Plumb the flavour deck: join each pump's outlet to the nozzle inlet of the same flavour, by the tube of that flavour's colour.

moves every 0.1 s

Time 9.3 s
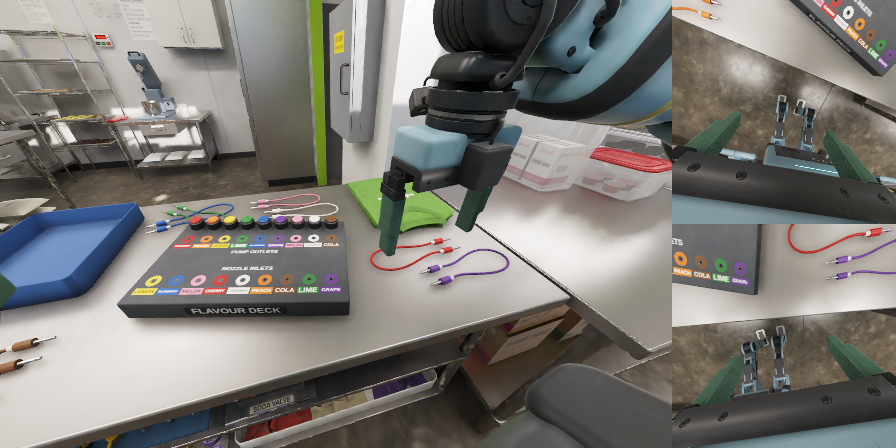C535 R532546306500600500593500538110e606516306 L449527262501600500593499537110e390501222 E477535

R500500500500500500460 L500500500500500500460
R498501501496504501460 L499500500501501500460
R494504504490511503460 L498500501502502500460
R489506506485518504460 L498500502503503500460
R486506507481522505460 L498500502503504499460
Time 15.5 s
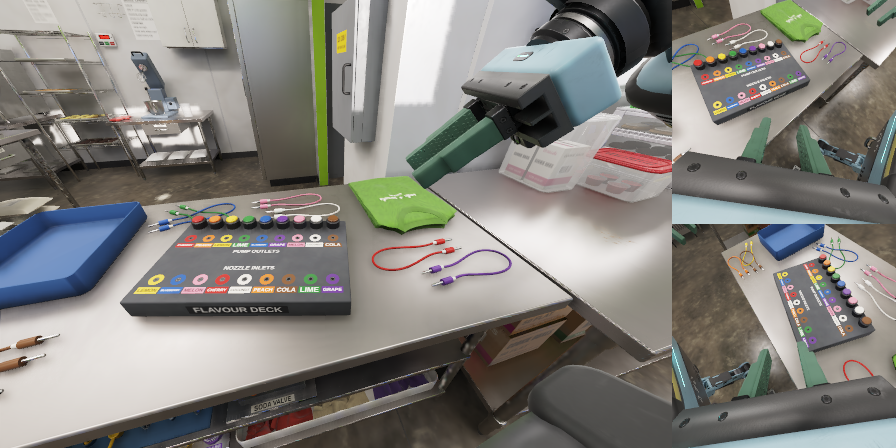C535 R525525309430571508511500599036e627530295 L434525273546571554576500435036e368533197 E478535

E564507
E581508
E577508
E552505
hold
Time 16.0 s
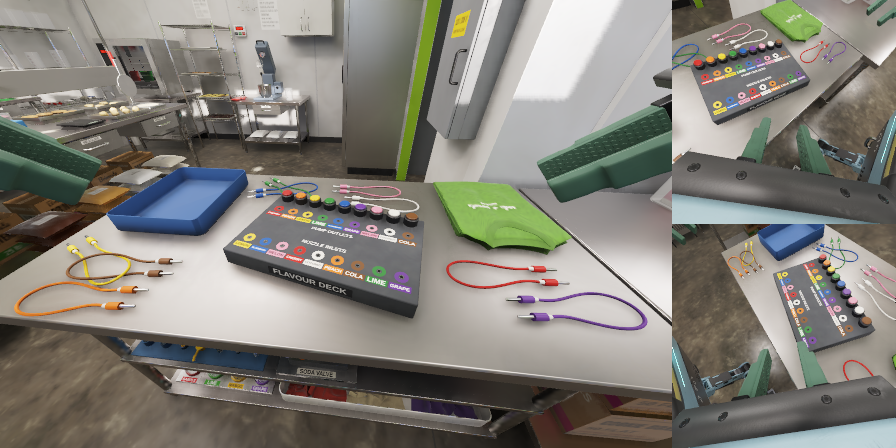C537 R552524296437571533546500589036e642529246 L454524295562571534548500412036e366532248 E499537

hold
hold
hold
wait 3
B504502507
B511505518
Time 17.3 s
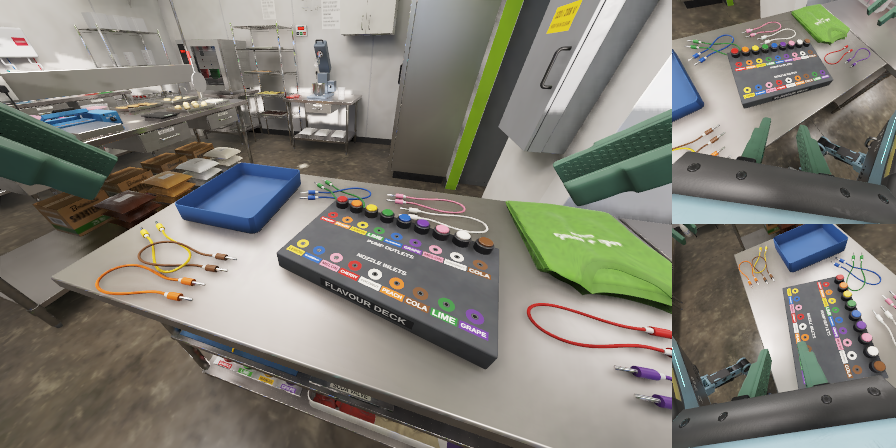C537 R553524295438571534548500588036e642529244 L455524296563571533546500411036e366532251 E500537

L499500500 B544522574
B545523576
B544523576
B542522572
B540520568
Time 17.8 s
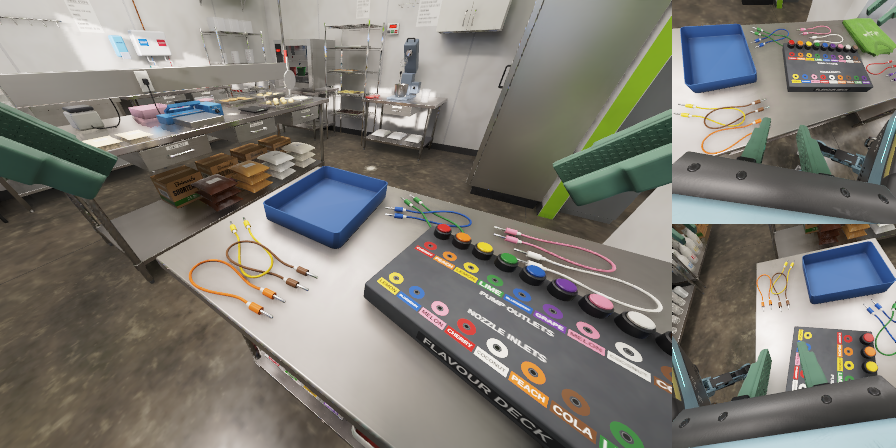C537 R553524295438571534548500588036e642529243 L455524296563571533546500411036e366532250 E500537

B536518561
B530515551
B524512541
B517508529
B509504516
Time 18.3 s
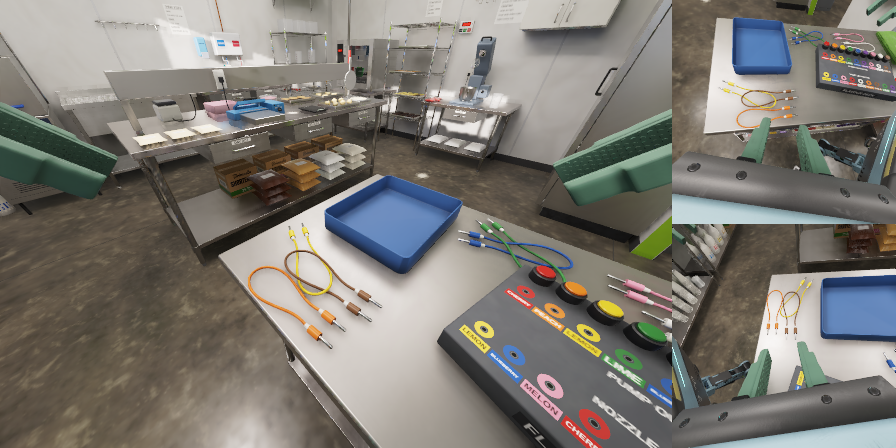C537 R553524295438571534548500588036e643529243 L455524296563571533546500411036e367532250 E500537

hold
hold
hold
hold
hold
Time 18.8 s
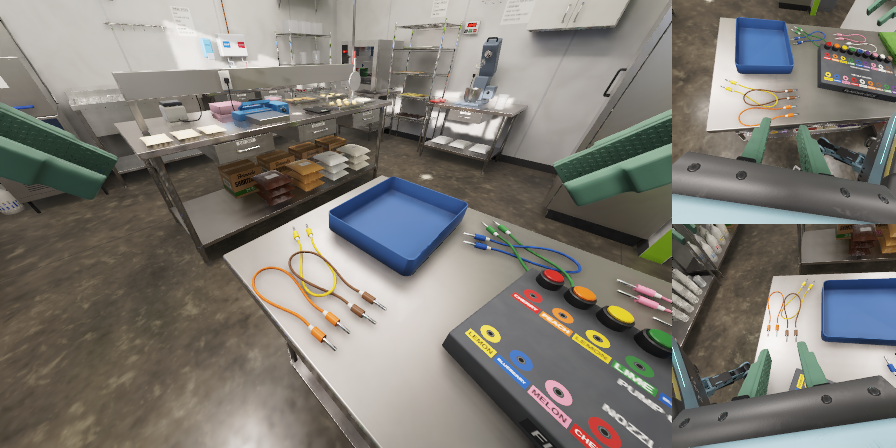C537 R553524295438571534548500588036e642529244 L455524296563571533546500411036e366532251 E500537

hold
hold
R506503506504494494500
R513506514508488488500
R518509521511484483500
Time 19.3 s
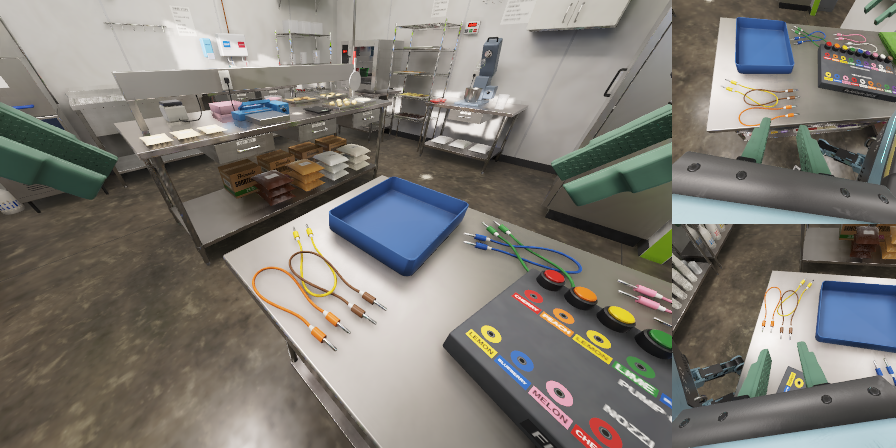C537 R556525298441574533539491591036e642529245 L455524296563571533546500411036e366532251 E500537

R521511523513482481500
R523511525515480479500
R524511526516479478500
R524510527516479477500
R524511528515479477500e497499506
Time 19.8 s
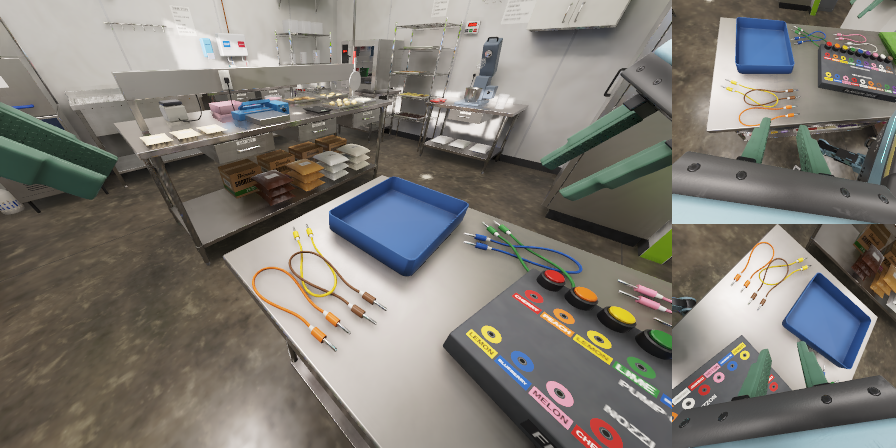C537 R568531312460584537494458590036e639529251 L455524296563571533546500411036e366532251 E500537

R524511529516479477500e498500504
R525513530516479478500e499503503
R527518533514480479500e502509501
R529524536513482481500e503512500
R528528536512484483500e504513498
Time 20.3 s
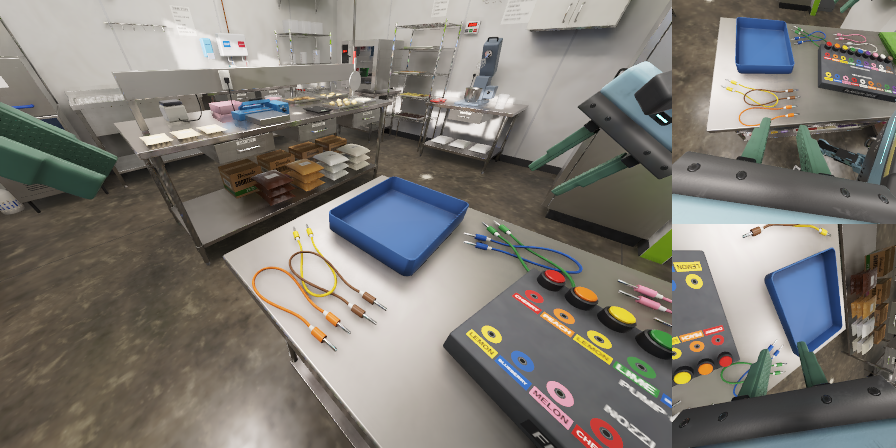C537 R582540329478585548445448565036e639532252 L455524296563571533546500411036e366532251 E500537

R527529535511486485500
R526530535510487486500
R526530535510487486500
R526530535510487486500
R526530535510487487500
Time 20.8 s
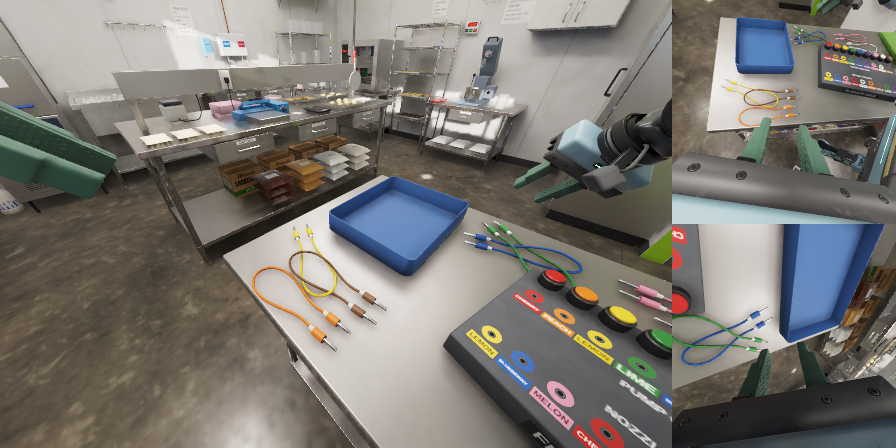C537 R597556349487579560418458539036e640539253 L455524296563571533546500411036e366532251 E500537

R526530535510487487500
R526529535510487487500
R525529535510487487500e498509505
R524531535510486486500e496510508
R521533531510486486500e496512508
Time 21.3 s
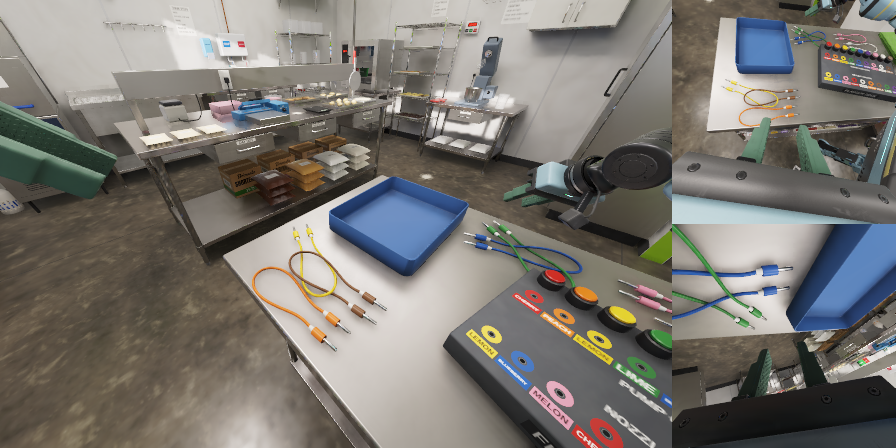C537 R611572368490571570403476510036e639545256 L455524296563571533546500411036e366532251 E500537

R518536525510487487500e497514506
R511535517509489489500e499514501
R505532509508491491500e500513500
R501527504506492493500
R501521501504494494500
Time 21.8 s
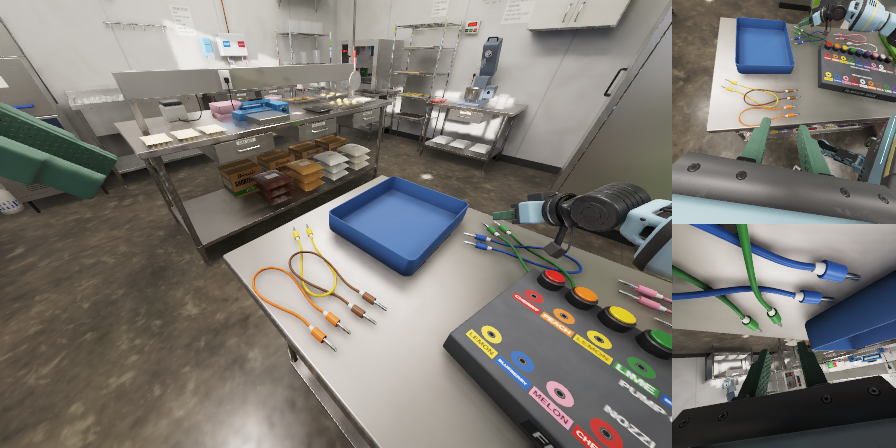C537 R616590376489562578401497489036e638552257 L455524296563571533546500411036e366532251 E500537

R500512500502497497500
R500503500
hold
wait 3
R500500499
hold
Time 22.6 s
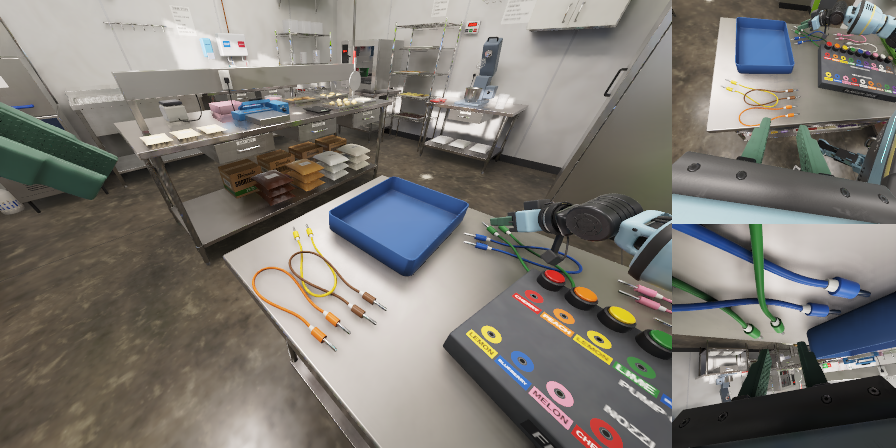C537 R616593376489560579401500486036e639554257 L455524296563571533546500411036e366532251 E500537

hold
hold
R501509503502499500500
R501519506503498500500
R500521507503498500500
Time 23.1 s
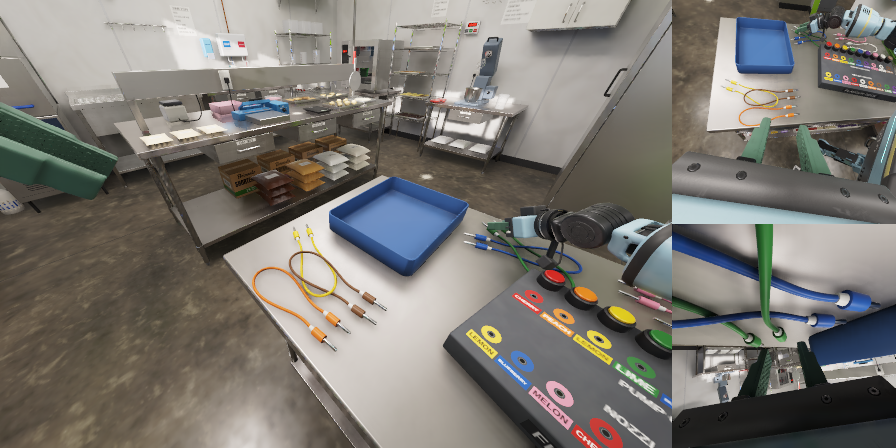C537 R617597378487559580401500485036e638555258 L455524296563571533546500411036e366532251 E500537

R500518505
R500515502501499500500
R500511500
R500506500
R500504500
hold
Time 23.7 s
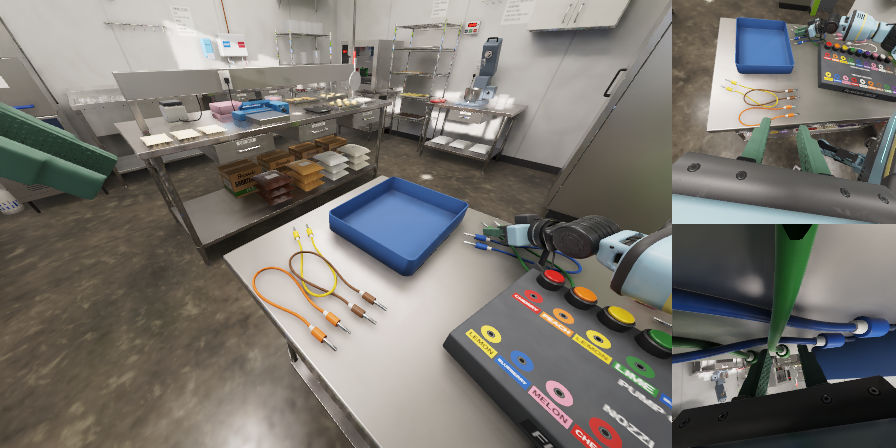C537 R617603379486556581401500483036e637558259 L455524296563571533546500411036e366532251 E500537

hold
R500504500499500500464
hold
hold
hold
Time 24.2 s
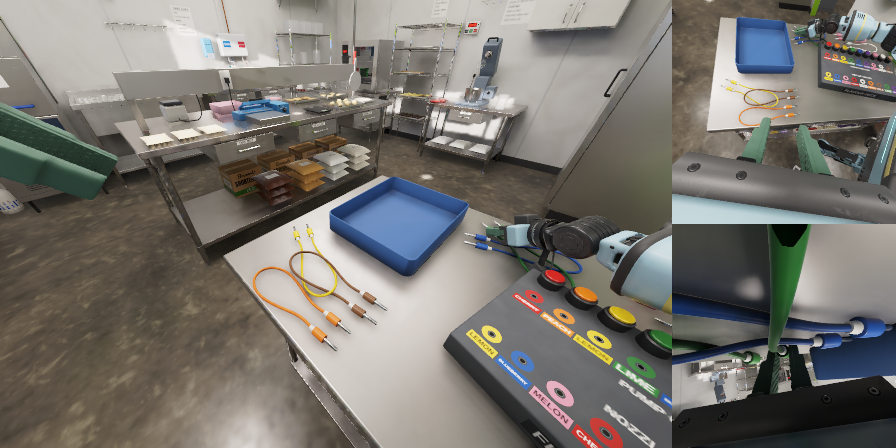C537 R616603379485556581402499483014e637558259 L455524296563571533546500411036e366532251 E500537

hold
hold
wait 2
R502491500 L501500501500500500510
R502477500499501499500
R500460500499502501500 L500500500
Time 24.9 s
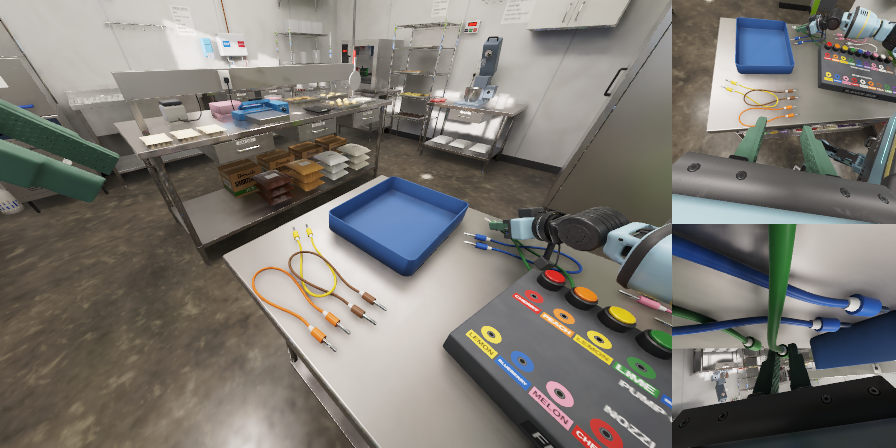C537 R617597379487557581401500484013e637557258 L455524296563571533546500411046e366532251 E500537

R499454498498504503500e503481497
R500449497496507505500
R500447496495509506500
R499448494494511508500
R499448494493512509500
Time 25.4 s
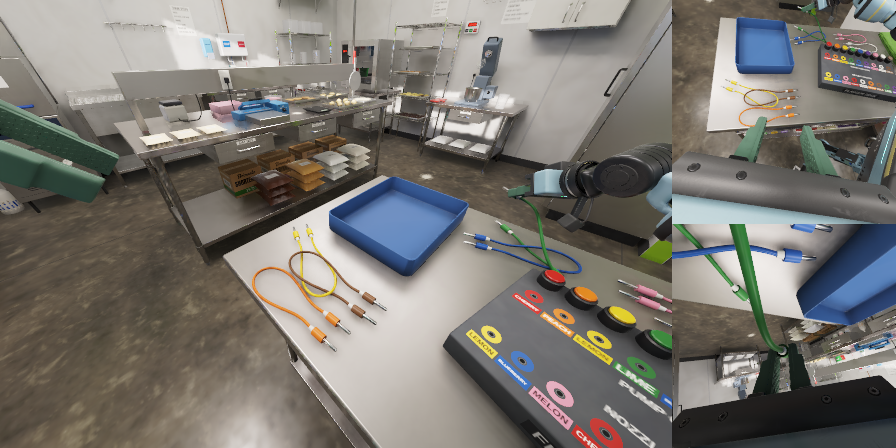C537 R616569376492563578401487500013e638547258 L455524296563571533546500411046e366532251 E500537

R499447494492515511500
R499449494491517512500e490474512 Le500500500
R500454493490519513500
R499460493489520514500
R499464493489520515500
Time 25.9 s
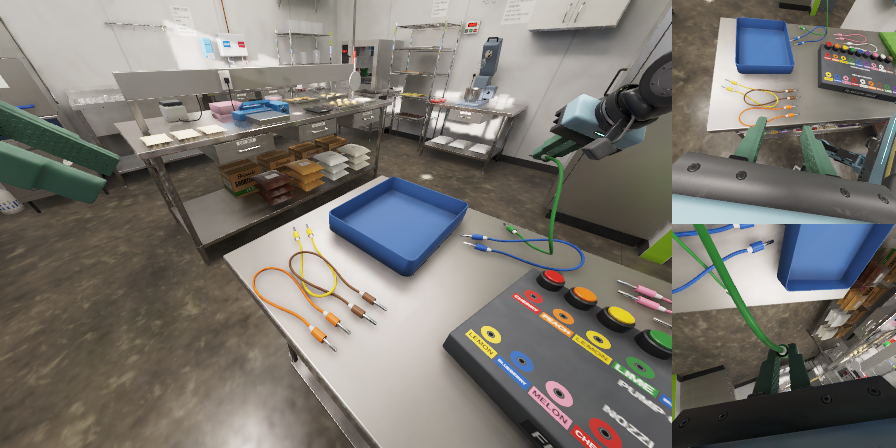C537 R616544372498575566413467536013e632535265 L455524296563571533546500411046e366533251 E500537

R499465493489520515500
R499465493489521515500
R498465493488521515500
R496465492489521515500
R493466490489521515500
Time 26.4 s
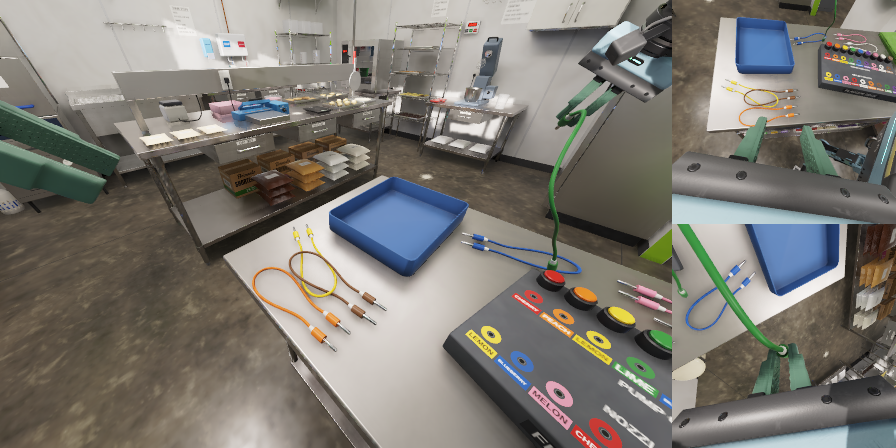C537 R614525368497587550446457572013e618521274 L455524296563571533546500411046e366533251 E500537

R483471484489520514500
R472477479490519514500e483479501
R463485474491517512500
R457491470492514511500
R454496470493512510500
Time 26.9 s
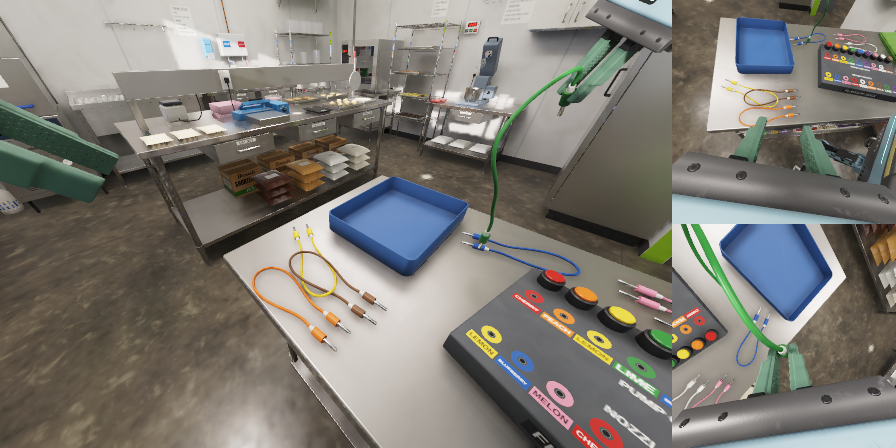C537 R596515355489593536481462591013e612512275 L455524296563571533546500411046e366533251 E500537

R453497470493512510500
R453497470493512510500e504498497
R453496470493512510500
R453496470493512510500
R453496470493512510500
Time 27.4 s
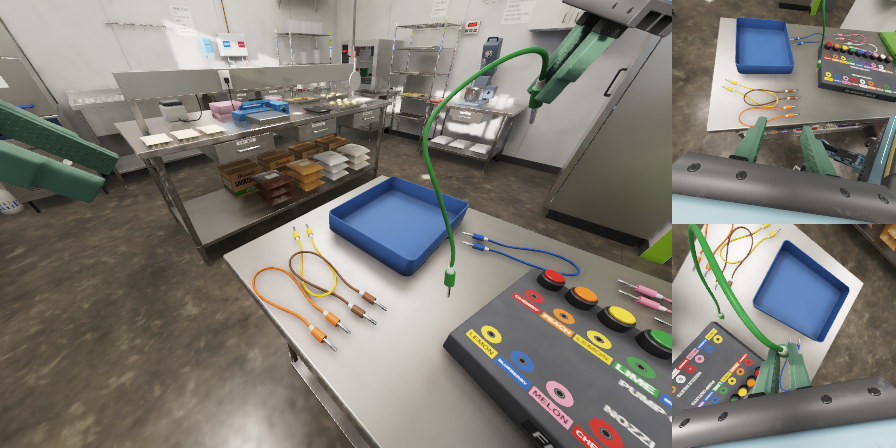C537 R571513338480594528509473596013e614512273 L455524296563571533546500411046e366533251 E500537

R453497471493512509500e496496500
R454497472494511509500e496495500
R457496474494510509500e495495501
R461496476494510509500
R465497478495509508500
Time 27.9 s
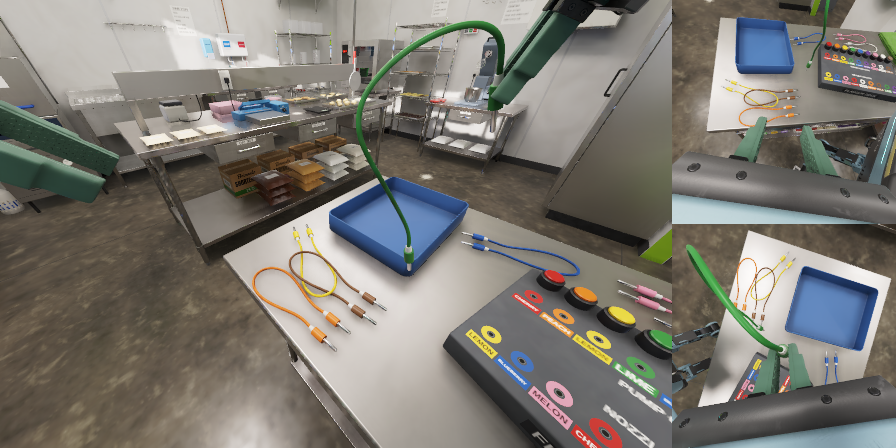C537 R550512325472593522529486595013e611510274 L455524296563571533546500411046e366533251 E500537

R468497480496508507500
R471497483496507506500
R474497485496507505500
R478497487497506505500
R482498489497504504500e497495498
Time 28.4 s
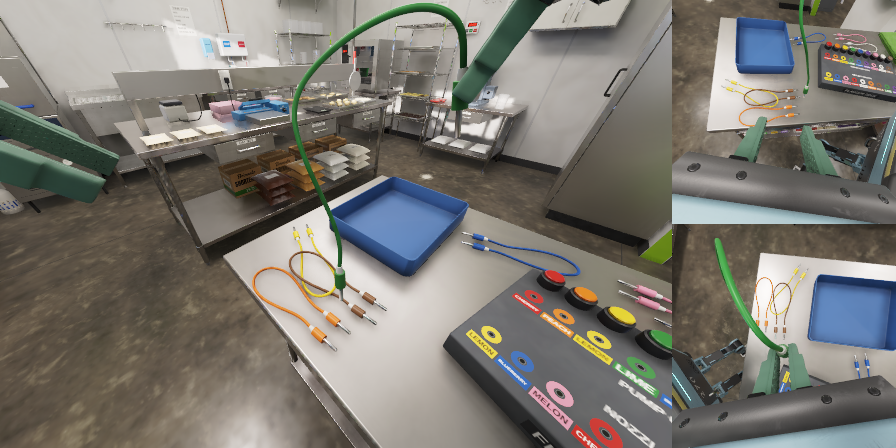C537 R534510315464591520544498590013e608508275 L455524296563571533546500411046e366533251 E500537

R486499491498503503500e497495498
R489499493499503502500
R494499496499502502500
hold
hold
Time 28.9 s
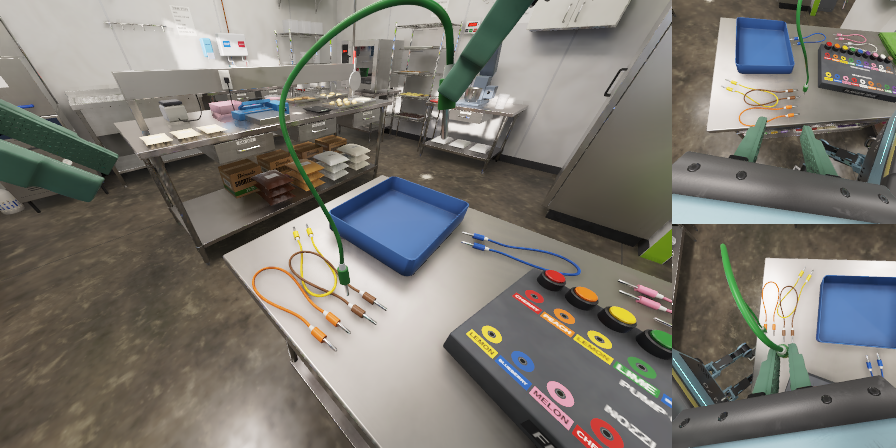C537 R530509312462591519547501588013e607506274 L455524296563571533546500411046e366533251 E500537

hold
hold
hold
hold
hold
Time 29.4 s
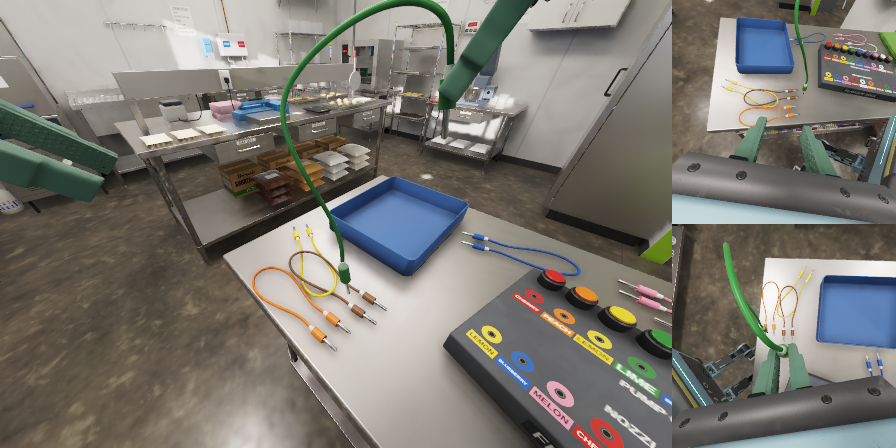C537 R530510312462591519547501588013e607506274 L455524296563571533546500411046e366533251 E500537

hold
hold
hold
hold
B497499496
B492497487
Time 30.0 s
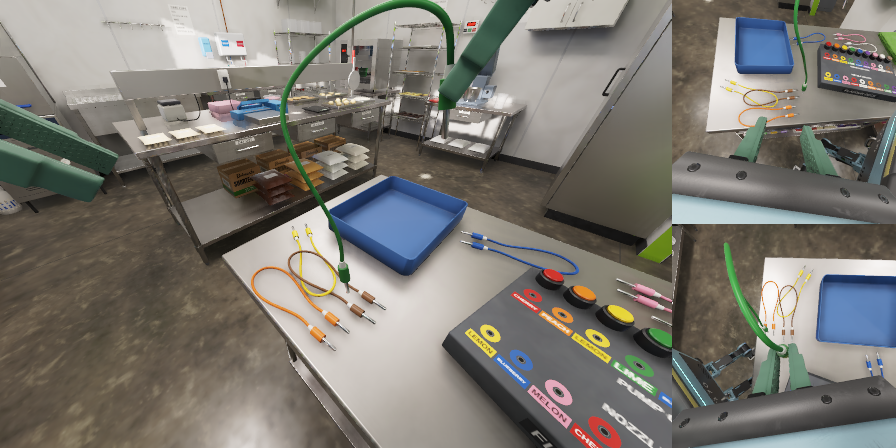C537 R530510312463591519547501588013e607506275 L455524296563571533546500411046e366532250 E500537

B484494474
B475491461
B467489450
B461488440
B457487433
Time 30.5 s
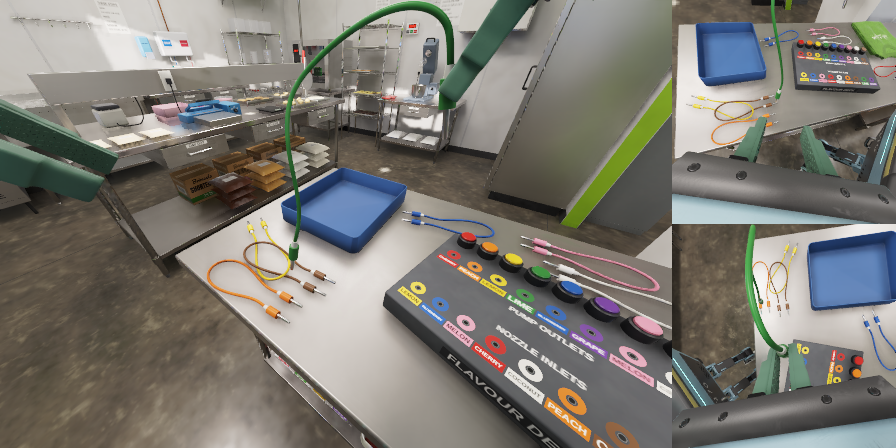C537 R530510313462591519547501588013e604506279 L455524296563571533546500411046e364533249 E500537

B453486428
B451485425
B452485425
B453485426
B455486431
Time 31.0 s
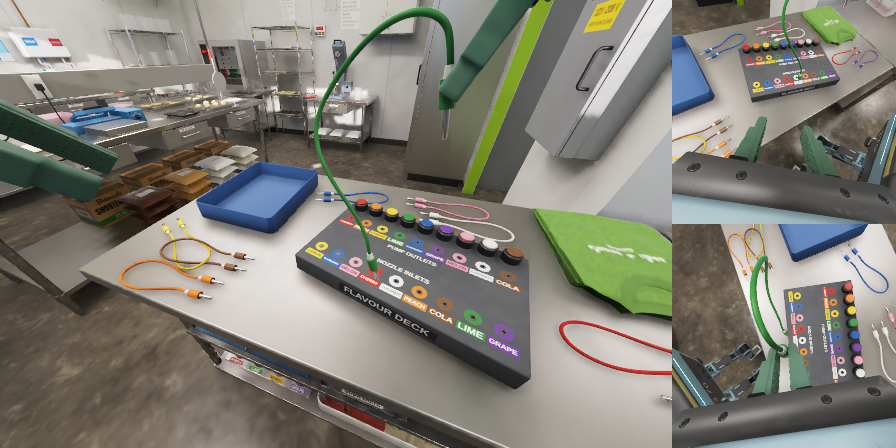C537 R530509313462591519547501588013e607506274 L455524296563571533546500411046e366533251 E500537

B459487437
B465489445
B472491455
B479493467
B488496480
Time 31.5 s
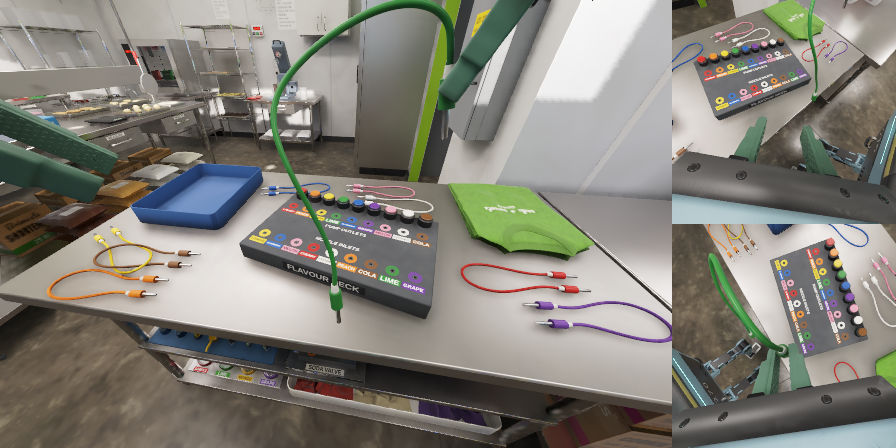C537 R530509313462591519547501588014e606506276 L455524296563571533546500411046e365533251 E500537

hold
hold
hold
hold
hold
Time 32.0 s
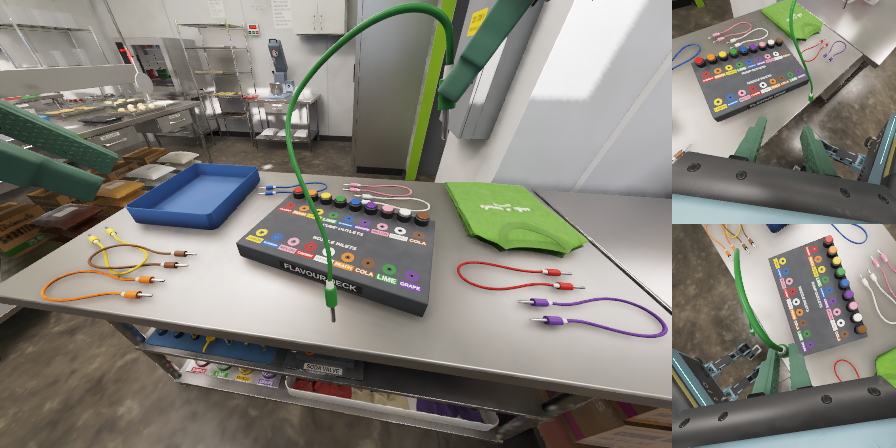C537 R530510312462591519547501588014e607506274 L455524296563571533546500411046e366533251 E500537

hold
hold
hold
hold
hold
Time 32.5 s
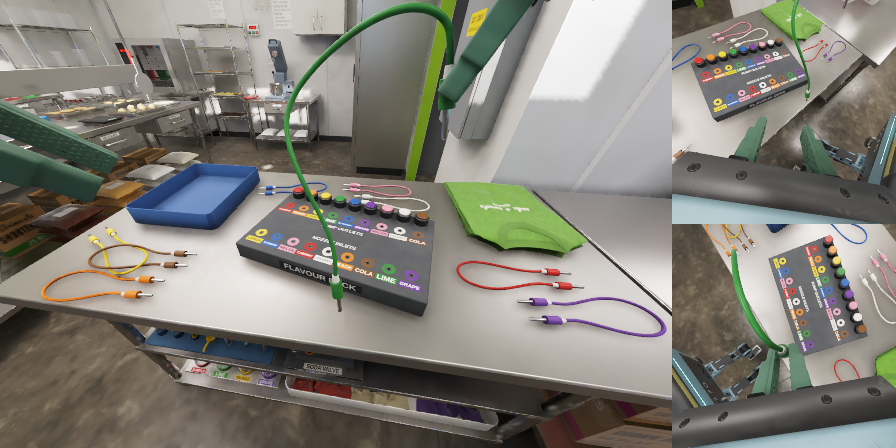C537 R530510312462591519547501588014e607506274 L455524296563571533546500411046e366533251 E500537

hold
hold
hold
hold
hold
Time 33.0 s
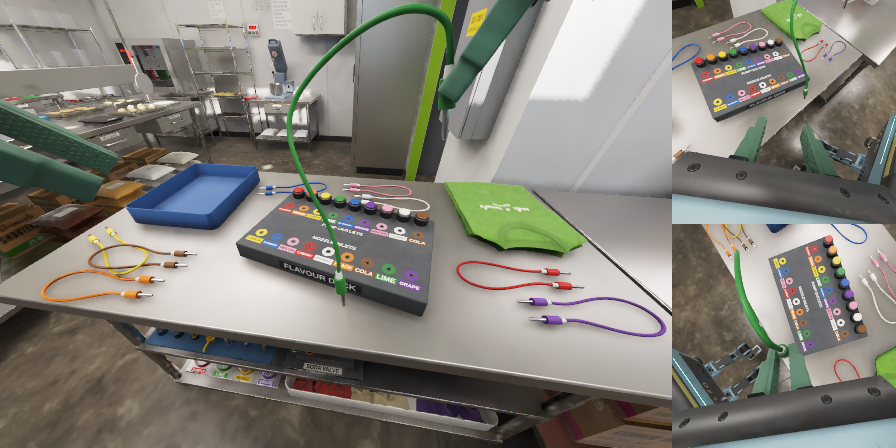C537 R530510312462591519547501588014e607506274 L455524296563571533546500411046e366533251 E500537

hold
hold
hold
hold
hold
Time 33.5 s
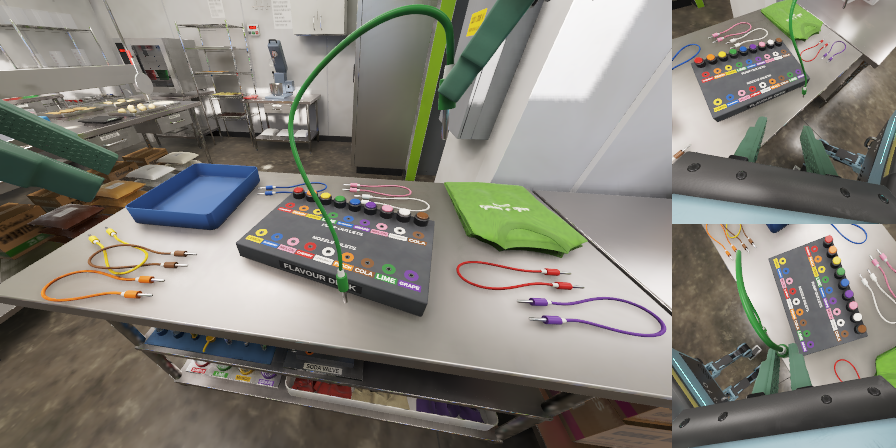C537 R530510312462591519547501588014e607506274 L455524296563571533546500411046e366533251 E500537

hold
hold
hold
hold
hold
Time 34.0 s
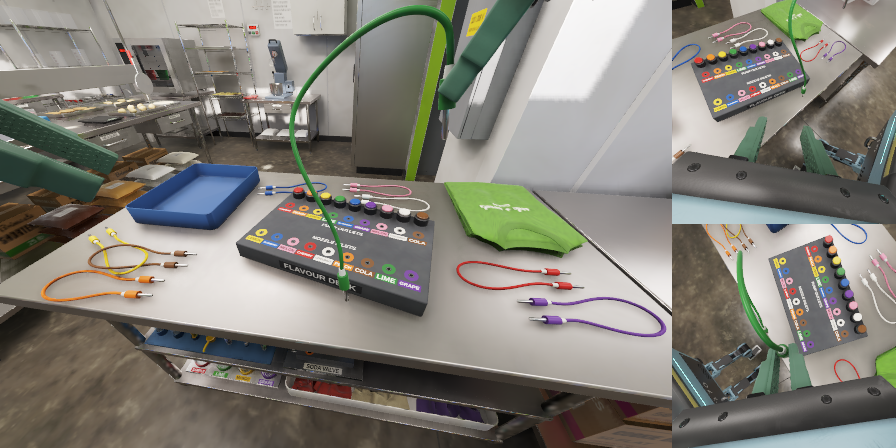C537 R530510312462591519547501588014e607506274 L455524296563571533546500411046e366533251 E500537

hold
hold
hold
hold
hold
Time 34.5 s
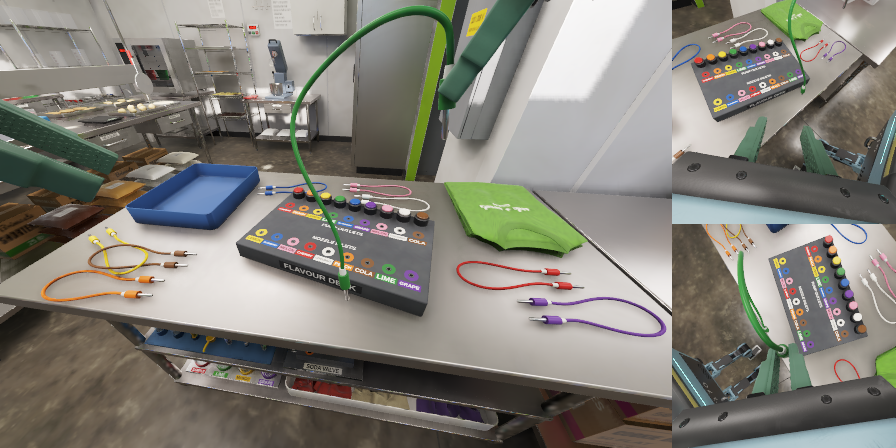C537 R530510312462591519547501588014e607506274 L455524296563571533546500411046e366533251 E500537

hold
hold
hold
hold
hold
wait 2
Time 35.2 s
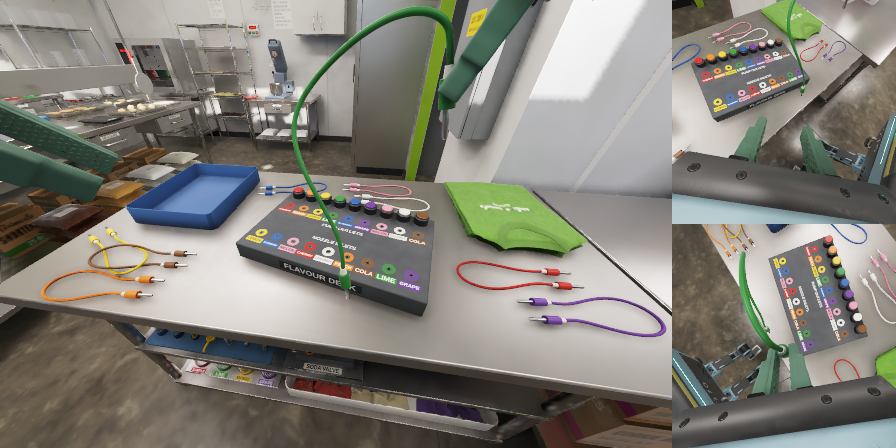C537 R530510312462591519547501588014e607506274 L455524296563571533546500411046e366533251 E500537

L501502500
L508511501499501500500
L517521502498502500500
L525530503497503499500
L529536504496503499500
